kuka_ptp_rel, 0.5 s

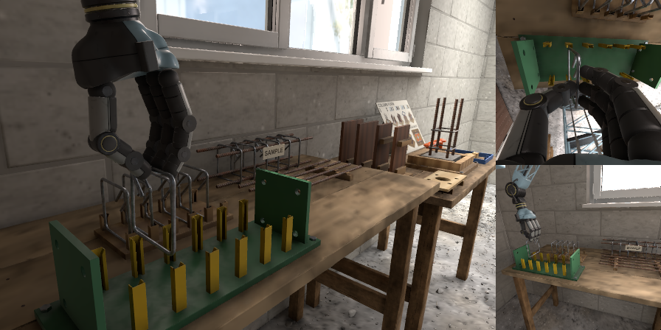R joints 25 68 43 127 83 -51 13, 507 63 204, -2 -20 -98, -14 -97 20, 1, tips 0 -14 176, 30 10 179, 0 11 178, -30 11 179. Torso joints 831. Camera 132 344 318, 58 -78 -25, -80 -60 2

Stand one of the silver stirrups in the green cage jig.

PTP_REL {A1 -2.26, A2 1.34, A3 -1.23, A4 -1.63, A5 0.83, A6 -1.81, A7 0.28}
GRIP(0.0)
